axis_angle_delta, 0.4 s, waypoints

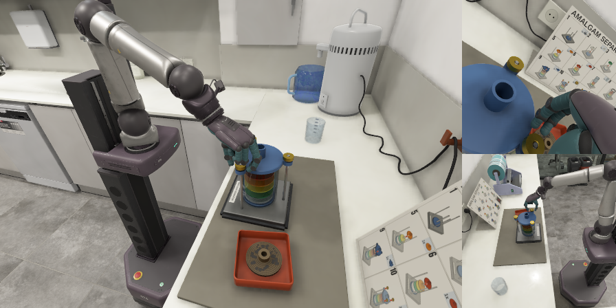R 540 -173 202, 3 -1 -100, 100 -9 3, 39, tips 15 20 125, 24 74 126, 6 74 125, -10 40 66, -21 39 60. Base. Camera 689 -626 567, -29 76 -57, 94 33 -5

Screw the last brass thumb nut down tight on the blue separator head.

position: 0.7 0.1 -0.1; rotation: 0.60 0.73 0.33 0.1; gripper: 3.9; thumb: 0.0 0.0 0.0; index: 0.0 0.1 0.0; middle: 0.0 0.1 0.0; ring: 0.0 0.0 0.0; little: 0.0 0.0 0.0
base: 0.0 0.0 0.0
